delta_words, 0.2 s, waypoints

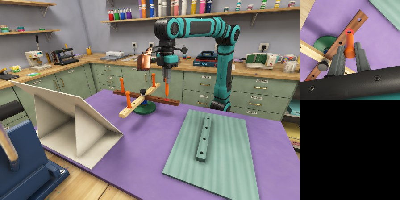R 70 245 663, 1 100 -1, 43 -1 -90, 19. Camera 440, -2 47 88, 100 5 0

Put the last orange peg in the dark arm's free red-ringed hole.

R down 6 tipaway 0 close 10
